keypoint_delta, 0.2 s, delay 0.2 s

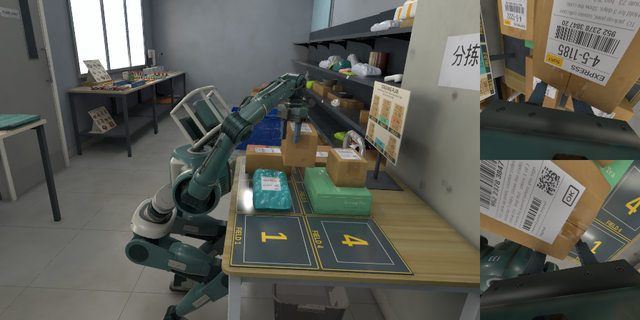R 197 318 1150, -4 100 -3, 64 0 -77, 53. L 272 321 1331, 37 93 2, -93 37 5, 44. Base. Camera 1307, 1 34 94, 100 -3 0

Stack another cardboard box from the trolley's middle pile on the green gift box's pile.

R498499510503500495499499507 L497499490504498501495501503 B506488500
